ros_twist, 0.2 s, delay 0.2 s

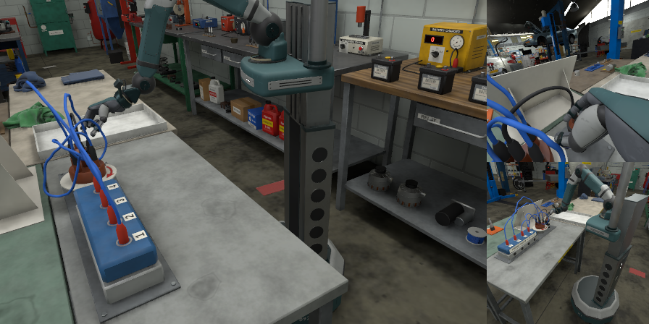R 689 118 998, 47 60 -64, 78 -62 -1, 13, tips 15 27 124, 15 67 125, 7 44 74. Base. Camera 415 1296 1414, -17 -88 -45, -98 21 -5

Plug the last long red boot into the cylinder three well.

twist: {linear: {x: 0.053, y: 0.074, z: -0.009}, angular: {x: -0.01, y: 0.00, z: 0.10}}
gripper: {position: 0.013}
thumb: {thumb_x: 0.000, thumb_y: 0.000, thumb_z: 0.000}
index: {index_x: 0.000, index_y: 0.000, index_z: 0.000}
middle: {middle_x: 0.000, middle_y: 0.000, middle_z: 0.000}
cmd_vel: {linear: {x: 0.000, y: 0.000}, angular: {z: 0.00}}
